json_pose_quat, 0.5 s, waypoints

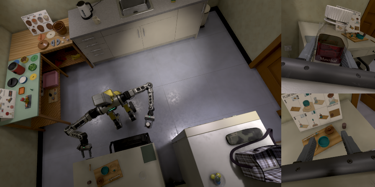R 462 -397 324, 80 -36 -49, -41 -91 -1, 61. L 470 265 148, 77 -64 0, -64 -77 0, 55. Base. Camera 740 278 1795, -37 5 -93, 46 88 -13
{"right": {"position": [0.462, -0.397, 0.324], "rotation": [0.104, 0.843, -0.184, 0.495], "gripper": 0.061}, "left": {"position": [0.470, 0.265, 0.148], "rotation": [0.241, 0.666, -0.240, 0.664], "gripper": 0.055}, "base": [0.000, 0.000, 0.000]}

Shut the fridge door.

{"right": {"position": [0.463, -0.397, 0.324]}, "left": {"gripper": 0.045}, "base": [0.017, 0.000, 0.000]}
